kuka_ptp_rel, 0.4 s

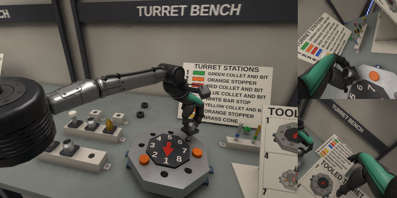R joints 108 107 -64 127 -96 59 -155, 459 -405 305, 42 0 -91, 91 -1 42, 96, tips 15 -12 123, 21 106 124, 4 106 125, -13 107 122, -28 104 102. L joints 112 -2 -99 54 107 -54 -2, 604 -163 132, -5 0 -100, -56 83 3, 26, tips 15 -25 124, 24 -65 125, 6 -67 125, -10 -42 56, -22 -42 51. Torso joints 186. Base. Head -1 15. Camera 185 -3 442, 90 -2 -44, -2 -100 0

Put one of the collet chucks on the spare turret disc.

R: PTP_REL {A1 0.10, A2 0.01, A3 0.13, A4 -0.04, A5 0.13, A6 0.13, A7 -0.07}
L: PTP_REL {A1 -1.87, A2 0.29, A3 1.82, A4 0.44, A5 -3.06, A6 -0.24, A7 0.62}
L: GRIP(11.2)
